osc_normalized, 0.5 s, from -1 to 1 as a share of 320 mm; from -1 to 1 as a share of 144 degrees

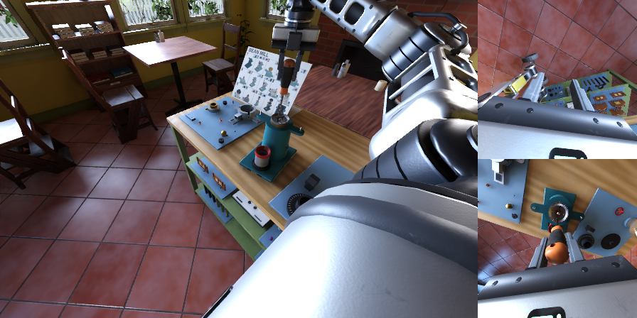R 405 -522 1131, 0 1 -100, -83 -56 0, 33. L 359 240 1004, 0 0 -100, 87 -50 0, 52. Base. Head -42 47. Camera 99 -53 1341, 51 -46 -73, -67 -74 0

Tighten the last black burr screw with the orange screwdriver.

[-0.002, 0.003, 0.000, 0.000, 0.000, -0.438, 0.63, 0.000, 0.000, 0.000, 0.000, 0.000, 0.000, 0.06, 0.000, 0.000, 0.000, 0.000, 0.000]
